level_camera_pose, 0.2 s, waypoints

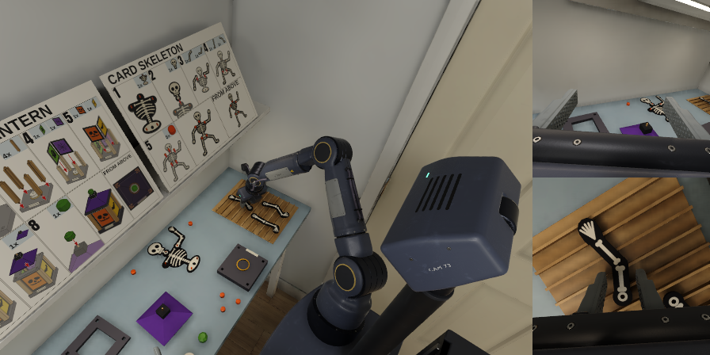R 20 1031 882, -15 97 21, 82 0 57, 37. L -214 806 204, -52 7 85, 85 -6 52, 110. Base. Camera 1053, 7 70 71, 100 -10 0
R505758471485597521582500557037 L447702301448507585585494552110 B500500500

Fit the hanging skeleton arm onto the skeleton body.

R505758470485597521582500557000
